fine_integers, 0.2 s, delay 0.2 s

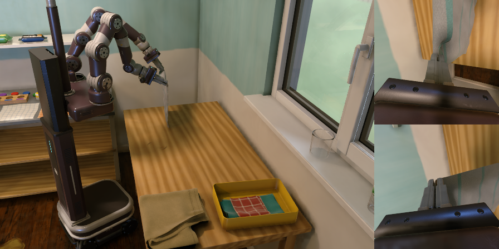R 435 -240 341, 74 -49 -47, -40 24 -88, 6. L 548 -35 345, 43 -42 -80, -57 56 -60, 3. Base. Camera -583 -1749 1074, 54 69 -49, 79 -61 1
43479,-23984,34051,-11328,20524,-12526,631,54755,-3530,34457,-10742,25525,-8537,255,0,0,0

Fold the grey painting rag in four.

43163,-23694,34254,-11150,20777,-12526,655,54401,-3244,34468,-10700,25539,-8366,435,0,13,1
